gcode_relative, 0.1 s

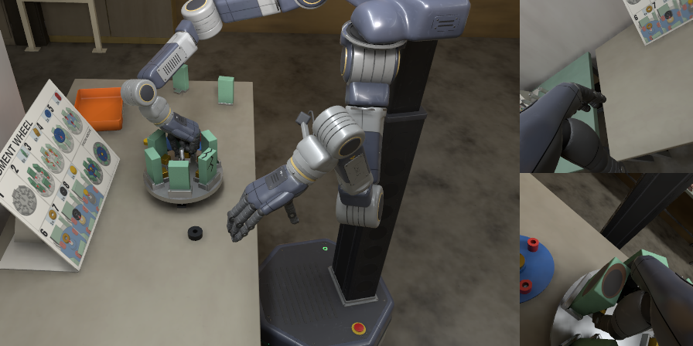R 445 -75 84, 5 -8 -100, -100 5 -6, 11, tips 15 28 125, 15 65 126, 6 44 75, -10 40 66, -21 39 59. L 341 420 274, 0 0 -100, -100 0 0, 96, tips 15 12 123, 21 -106 124, 4 -106 125, -13 -107 122, -28 -104 102. Base. Camera 527 1099 987, -19 -74 -64, -98 22 4

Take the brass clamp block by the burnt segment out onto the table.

T1 G91 G1 X0.0 Y0.0 Z0.0 A0.0 B0.0 C0.0 S0.0
T1 M100 (thumb) 0.5 3.1 -0.9
T1 M100 (index) 0.5 -3.6 -1.3
T1 M100 (middle) 0.0 0.0 -1.0
T1 M100 (ring) 0.1 -0.1 -2.2
T1 M100 (little) 0.9 0.0 -2.1
